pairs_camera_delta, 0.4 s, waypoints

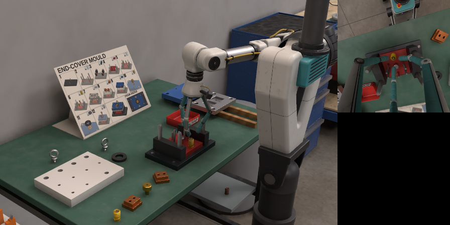R 83 66 1722, -3 91 42, -99 2 -13, 34, tips 0 -24 199, 20 12 199, -20 12 200. Base. Camera 1735, 3 -91 -42

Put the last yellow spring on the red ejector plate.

position x=-38 y=-22 z=-82 rotation rx=-0.3 ry=+5.0 rz=+2.0 grip=+5 thumb thumb_x=+0 thumb_y=-3 thumb_z=+0 index index_x=+3 index_y=+1 index_z=+1 middle middle_x=-2 middle_y=+1 middle_z=+0 | base forward=+0 left=+0 turn_left=+0.0
